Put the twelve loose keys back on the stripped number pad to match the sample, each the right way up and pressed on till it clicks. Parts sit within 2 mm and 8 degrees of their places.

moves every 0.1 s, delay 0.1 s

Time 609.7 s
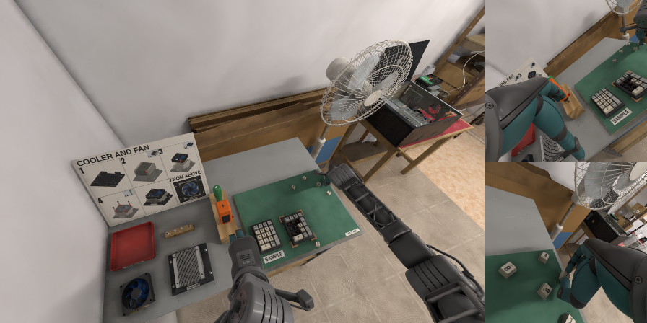C554 R598694369500600500548500588004t518533606i518559608m507544570r490540562e612624262 L505635276500600501523501403096t515512623i521394624m504394625r487393622e458648209

R500491499
R500495499t499503498m500500497r500501497
hold
Rm500500497r500501498
hold
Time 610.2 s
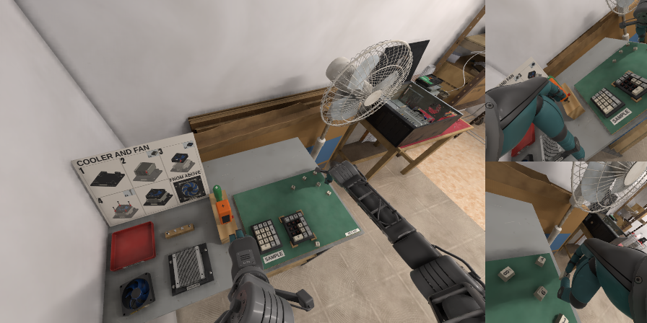C554 R598690369500600500548500588003t518533606i518559608m507544566r490541558e613623262 L505635276500600501523501403096t515512623i521394624m504394625r487393622e458648209

Rm500501498r500501499
R499498499
R496496497500498500500
R491494491500496500500m500501499r499501499
R485493484500493500500
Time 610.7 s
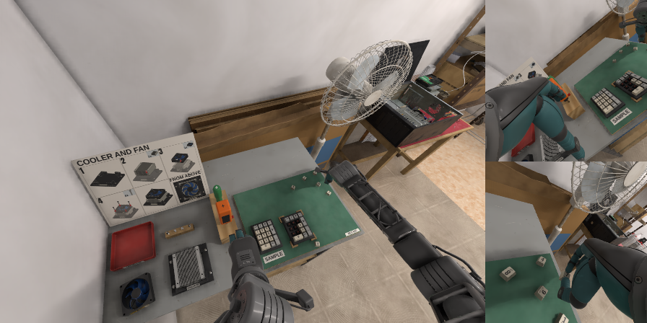C554 R597689368500600500547500588004t518533606i518559608m507545563r490542557e614623261 L505635276500600501523501403096t515512623i521394624m504394625r487393622e458648209

R478494476500489500500
R472495471499486500500
R467497467499485500500e517493483
R465499465500484500500
R465501464500484500500
